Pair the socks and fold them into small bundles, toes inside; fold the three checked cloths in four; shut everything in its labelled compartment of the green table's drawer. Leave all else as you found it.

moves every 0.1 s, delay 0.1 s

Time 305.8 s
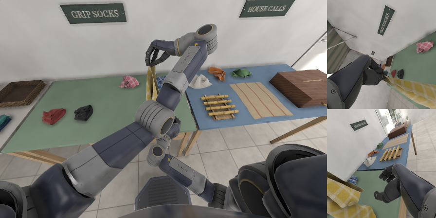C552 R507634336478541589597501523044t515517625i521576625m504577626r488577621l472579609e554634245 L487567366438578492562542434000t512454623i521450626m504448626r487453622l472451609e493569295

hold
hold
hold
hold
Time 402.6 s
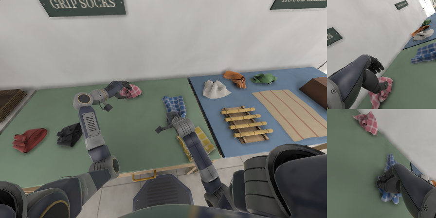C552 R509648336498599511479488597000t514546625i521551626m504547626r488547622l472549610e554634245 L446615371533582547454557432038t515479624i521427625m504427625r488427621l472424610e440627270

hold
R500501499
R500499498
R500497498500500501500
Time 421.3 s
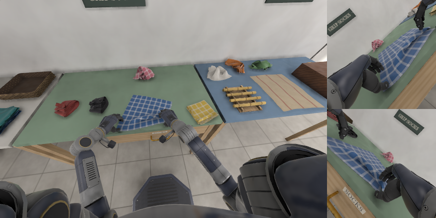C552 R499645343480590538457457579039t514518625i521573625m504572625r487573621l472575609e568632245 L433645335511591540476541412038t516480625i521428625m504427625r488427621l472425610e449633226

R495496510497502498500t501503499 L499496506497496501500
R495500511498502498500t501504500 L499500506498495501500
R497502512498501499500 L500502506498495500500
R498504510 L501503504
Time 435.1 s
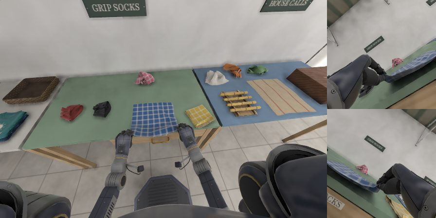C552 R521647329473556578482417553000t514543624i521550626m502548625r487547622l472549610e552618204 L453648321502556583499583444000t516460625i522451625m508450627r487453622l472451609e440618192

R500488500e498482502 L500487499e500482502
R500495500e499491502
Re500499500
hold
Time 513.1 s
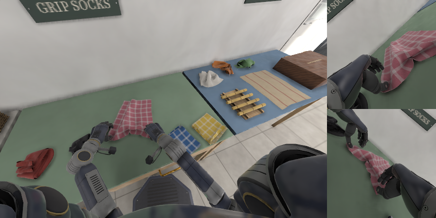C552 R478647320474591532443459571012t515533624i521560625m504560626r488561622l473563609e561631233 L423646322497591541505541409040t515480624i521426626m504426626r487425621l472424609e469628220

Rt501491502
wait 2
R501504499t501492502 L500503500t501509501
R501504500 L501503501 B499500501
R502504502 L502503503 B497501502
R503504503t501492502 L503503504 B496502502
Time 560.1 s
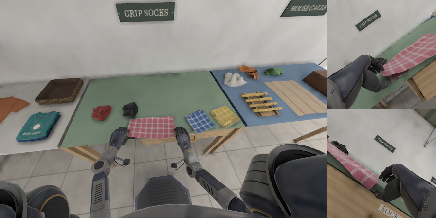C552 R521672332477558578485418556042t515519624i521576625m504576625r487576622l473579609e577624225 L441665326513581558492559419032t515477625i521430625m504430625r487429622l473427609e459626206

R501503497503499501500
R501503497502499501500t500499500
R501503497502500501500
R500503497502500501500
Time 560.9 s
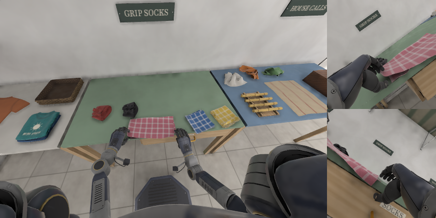C552 R522675330474551582485414549054t515512624i521581625m504581625r487582621l473584609e577625227 L441665326513581558492559419032t515477625i521430625m504430625r487429622l473427609e459626206

R493500498
R487500497
R484500497
R485501497
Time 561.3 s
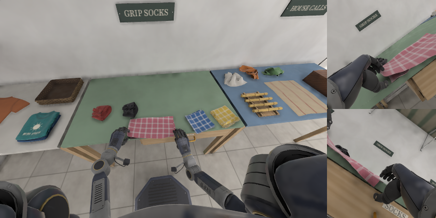C552 R519675329474550582485414548054t515512624i521581625m504581625r487582621l473584609e575626228 L441665326513581558492559419032t515477625i521430625m504430625r487429622l473427609e459626206

R488501498
R492501498
R495503499
R497505499
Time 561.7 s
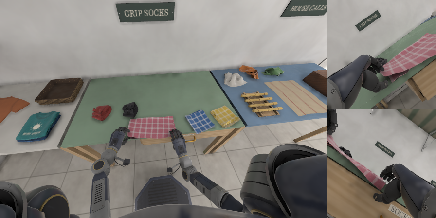C552 R514676329474550582485414548054t515512624i521581625m504581625r487582621l473584609e573627229 L441665326513581558492559419032t515477625i521430625m504430625r487429622l473427609e459626206

R498504499501500501500
R499503500502500501500
R500502502503500501500
R500502504504500501500
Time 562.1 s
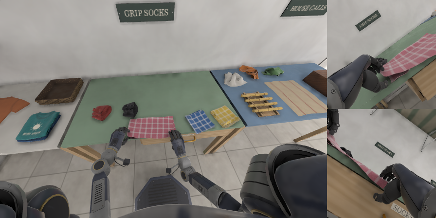C552 R513678329474549583486413547054t515512624i521581625m504582625r487582621l473584609e571628231 L441665326513581558492559419032t515477625i521430625m504430625r487429622l473427609e459626206

R499501505504500501500
R499501505504500501500
R500501504503500501500m500499500
hold
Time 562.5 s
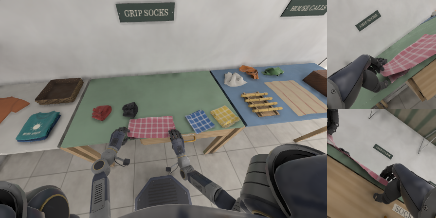C552 R512678331473543586487410541054t515512624i521582625m504582625r487582621l473584609e568630234 L441665326513581558492559419032t515477625i521430625m504430625r487429622l473427609e459626206

hold
hold
R500497500497500499500t500509500i500492500m500491500r500492500l500491500
R500495500494500498500t500512500i500488500m500488500r500488500l500487500
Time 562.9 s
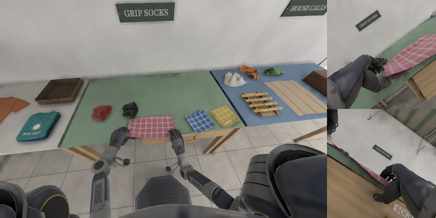C552 R512678331473543586487410541054t515513624i521581625m504582625r487582621l473583609e568630234 L441665326513581558492559419032t515477625i521430625m504430625r487429622l473427609e459626206

R501495500493500498500t500512500i500488500m500488500r500488500l500488500
R501496500493500498500t500510500i500487500m500487500r500489500
R501498499493500498500t500502499i500496499m500497499r500495500l500497500
R501498499493500498500t501514497i500490498m500493498r500494500l500496500e508496494
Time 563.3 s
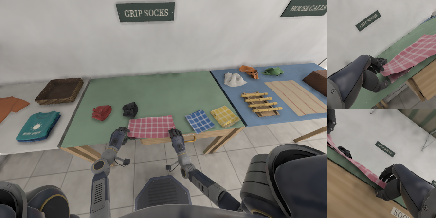C552 R512675332474551582485414549032t515524625i521570626m504572627r487568622l473570609e571628231 L441665326513581558492559419032t515477625i521430625m504430625r487429622l473427609e459626207

R501498500493500497500t501510498i500493498r500494500l500495500
R500497500493500497500t500506499m500495499
R501498501493500498500
R501497501493500498500t500506498i500495499m500497499l500499500
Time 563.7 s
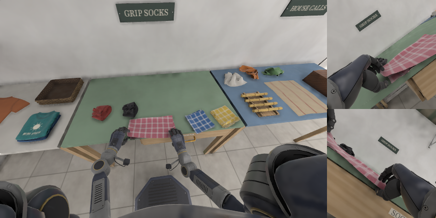C552 R512674332476560576482420557024t516528624i521567625m504568625r487565623l472565609e574626228 L441665326513581558492559419032t515477625i521430625m504430625r487429622l473427609e459626207

R501497500493500498500
R500497500493500498500t500504500i500497500l500499500
R500497500493500498500
R500497500494500498500t499502500m500499500r500498499l500499500
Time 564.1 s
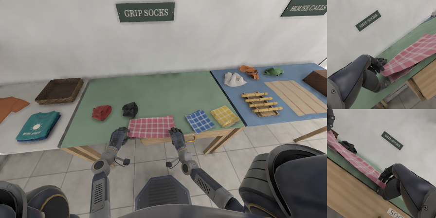C552 R513673332478569569479427566018t516532623i521564625m504566625r487563622l472564609e573625224 L441665326513581558492559419032t515477625i521430625m504430625r487429622l473427609e459626207

R499497500t499503499i500497499m500498500r500497499l500498500
Ri500497499m500498500
R500499500500500500500m500498500
Rl500499500
Rt500502500i500498500
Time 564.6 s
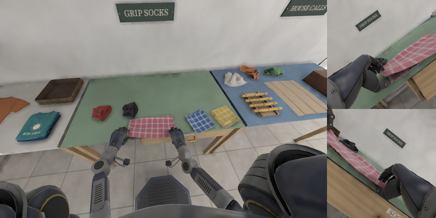C552 R512672332479572566478431569014t515534623i521562624m504564625r487560621l472561609e572625222 L441665326513581558492559419032t515477625i521430625m504430625r487429622l473427609e459626206

Rr500499500
R501499499503500501500t500503500m500499500
R501498498506500502500r500499500l500499500
R500497498508500502500t500504499i500498500m500498500r500499500 Li500501500
R500497497508500503500r500498500l500498500
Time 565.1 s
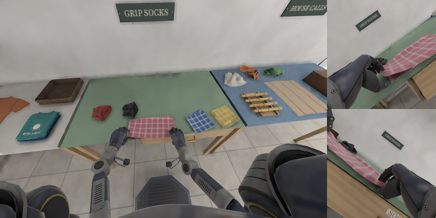C552 R513672331478568570480426565012t516534623i521560624m504563625r487559621l472561609e573625223 L441665326513581558492559419032t515477625i521430625m504430625r487429622l473427609e459626207

R500496498508500503500t499495501i500503501m500501501r500505500l500505500
R500497498508500502500 Li500499500
R500497497508500502500t499493502
R500497497507500503500t500497501
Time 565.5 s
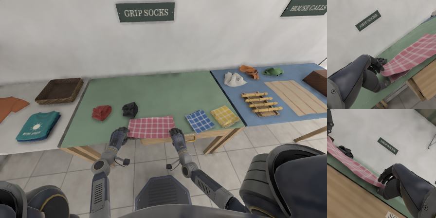C552 R513670331476558578482418555017t515531624i521562625m504563625r487563621l472565609e575625225 L441665326513581558492559419032t515477625i521430626m504430625r487429622l473427609e459626206

R500498498504500502500t501500500
hold
Li500501500
Rt500501500
Rt500505500i500496500m500495500r500496500l500496500
R500500499i500495500l500495500
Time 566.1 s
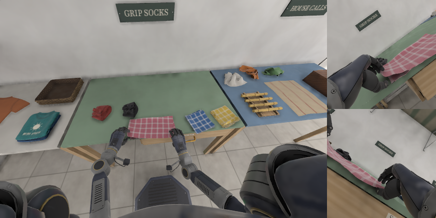C552 R513669330474553581484415551018t515530625i521563625m504563626r487564621l472565609e575626226 L441665326513581558492559419032t515477625i521430626m504430625r487429622l473427609e459626206

R501500498499500499500t500506500i500495500m500494500r500495500l500495500
R501499497498500499500t500505500i500494500m500494500r500495500l500495500
R501499497497500499500t500505500i500494500m500494500r500495500l500495500
Rt500505500i500494500m500494500r500495500l501495500
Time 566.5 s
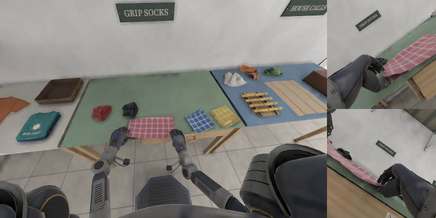C552 R513669330475555580483416552005t515536625i521557626m504556626r487558621l472559609e575625226 L441665326513581558492559419032t515477625i521430626m504430625r487429622l473427609e459626206

Rt499505500i500494500m500494500r500495500l501495500
R500499499t499506500i500494499m500494500r500495500l500495500
Rt500507499i499494498m500495499r500495500l500495500
R500500499t500509497i499493498m500496498r501495500l500496500
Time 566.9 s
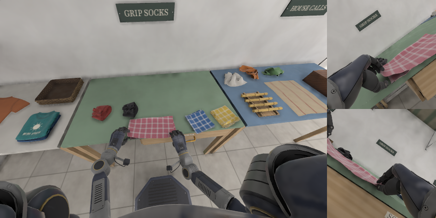C552 R513669329475556579483417554000t515539626i522552626m504550627r487552622l472553609e576625225 L441665326513581558492559419032t515477625i521430626m504430625r487429622l473427609e459626206

Rt502522492i498486495m501493496
Rt504533484i498480491m501490494
Rt504537481i497479490m501489493
hold
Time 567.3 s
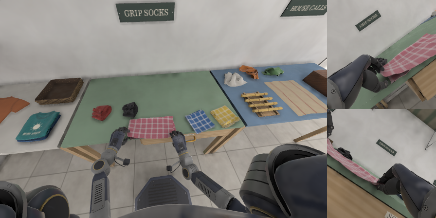C552 R513669329475556579483417554000t515539626i521551626m504549626r488547622l472549609e576625225 L441665326513581558492559419032t515477625i521430626m504430625r487429622l473427609e459626206

hold
Ri497479490m503491495
hold
Rt504533483
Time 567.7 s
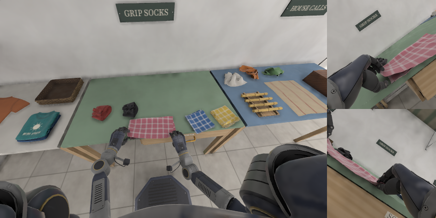C552 R513669329475556579483417554000t515542625i522551626m503548625r488547621l472549609e576625225 L441665326513581558492559419032t515477625i521430626m504430625r487429622l473427609e459626206

hold
hold
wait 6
Re492500494
Re487501490
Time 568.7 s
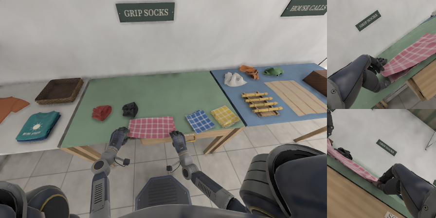C552 R513669329475556579483417554000t515542625i522552626m506548625r488547621l472549609e576625225 L441665326513581558492559419032t515477625i521430626m504430625r487429622l473427609e459626206

Re487501491
R499498500e489500492 L500499499
R501494501499500500500e493498492 L501496499
R501490501497499500500e498497491 L501494500
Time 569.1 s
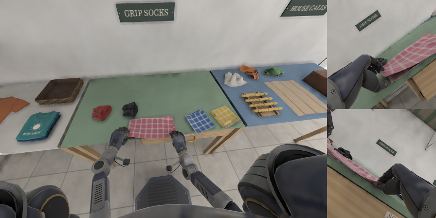C552 R513669329475556579483417554000t515542625i522551626m506548625r488547621l472549609e570625221 L441665326513581558492559419032t515477625i521430626m504430625r487429622l473427609e459626206

R502485502495499500500 L502491500
R503482504494499499500 L502489500
R502481506494499499500 L502488501
R501482507494499499500 L501489502
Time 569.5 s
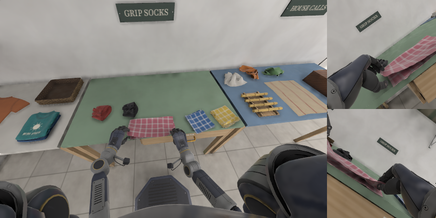C552 R514663330475562574482421559000t515542625i522552626m506548625r488547621l472549609e570623217 L442661326513581558492559419032t515477625i521430626m504430625r487429622l473427609e459625206

R501483509494499499500 L501490503
R501485511494498499500 L500490505
R501485515495499499500 L500489508
R499485518495499500500 L500490510
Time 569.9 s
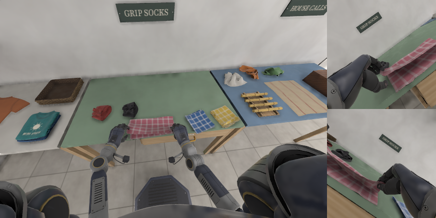C552 R514657334474569568479428566000t515543625i522552626m506548626r488547621l472549609e568623216 L442656328513581558492559419032t515477625i521430626m504430625r487429622l473427609e458626207

R499486521495499500500 L499490511
R499486522496499499500 L499490513
R500487522496500499500 L499491513
R500489520495499499500 L500492512
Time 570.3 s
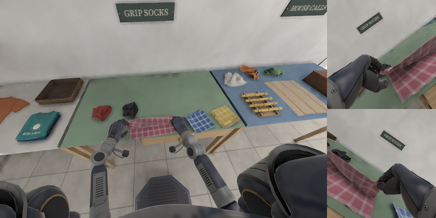C552 R514651343474574562478433571000t515543624i522552626m506549626r488547621l472549609e562627221 L442652333513581558492559419032t515477625i521430626m504430625r487429622l473427609e457628211

R500490517495499499500 L500493511
R500491514496499499500 L500494509i500499500
R501494509496500500500 L500496505
R500498504 L501498501
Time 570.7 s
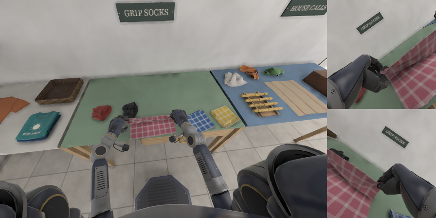C552 R514647351474579556476438575000t515543624i522552626m506549626r488547621l472549609e556631229 L442649338513581557492559419032t515477625i521430626m504430625r487429622l473427609e455630215

R500502498501500500500 L501501497
R501506495504500501500 L501505494
R502511491505500501500 L502510491
R503516488505500501500 L502514488i499501500
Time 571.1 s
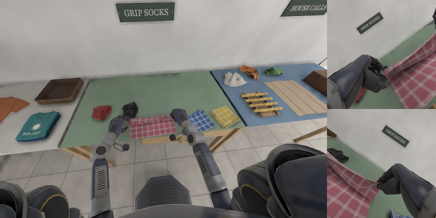C552 R514647351473578557477438575000t515543624i522552626m506549626r488547621l472549609e556631229 L442650338513581558492559419032t515477625i521430626m504430625r487429622l473427609e455630215

R503519486505501501500 L502516486i500501500
R503520485504501501500 L502517485
R504517486504500501500 L501515487
R503512489503500501500 L501511490
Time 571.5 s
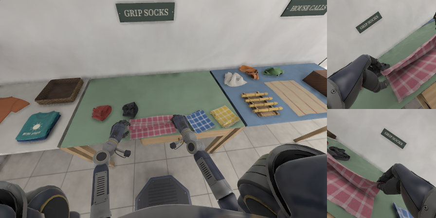C552 R515655346473574562478433571000t515543624i522552626m506549626r488547621l472549609e566628226 L443657332513581558492559420032t515477625i521430626m504430625r487429622l473427609e456627210

R501506494 L501505494
Re503499501
hold
Lm500500501
